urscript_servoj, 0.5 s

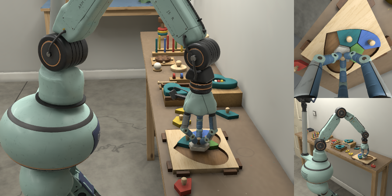R joints 34 25 110 7 39 -58, 371 -261 46, 1 0 -100, 95 31 0, 7, tips 0 -12 145, 9 5 144, -11 6 145. Torso joints 275. Base. Camera 163 -1259 613, 6 92 -40, 100 -7 -1
servoj([0.5968, 0.4277, 1.9159, 0.1254, 0.6813, -1.0053])
rq_move(242)
set_thumb([0.000, -0.012, 0.145])
set_index([0.009, 0.005, 0.144])
set_middle([-0.011, 0.006, 0.145])
set_torso([0.275])
set_base([0.000, 0.000, 0.0000])

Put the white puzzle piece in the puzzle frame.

servoj([0.5903, 0.4446, 1.9233, 0.1283, 0.6568, -1.0028])
rq_move(226)
set_thumb([0.000, 0.010, 0.130])
set_index([-0.017, -0.009, 0.123])
set_middle([0.017, -0.010, 0.122])
